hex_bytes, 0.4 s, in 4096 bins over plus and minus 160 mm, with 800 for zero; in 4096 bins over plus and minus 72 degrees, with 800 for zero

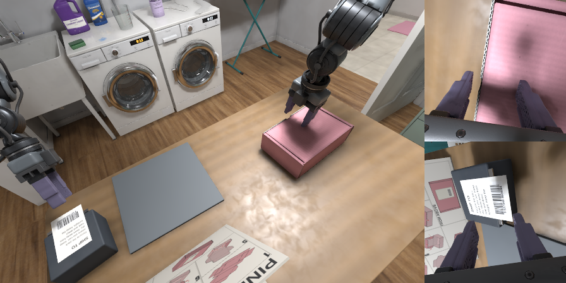R -416 431 215, 38 78 -50, -47 63 63, 50. L 233 466 485, -8 99 11, 57 13 -81, 61. Base. Camera 1418, -7 76 65, 100 9 0

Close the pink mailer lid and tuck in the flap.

8C882F7D98177FC7FB77E7FE80A80D8317FE8015AF800800800
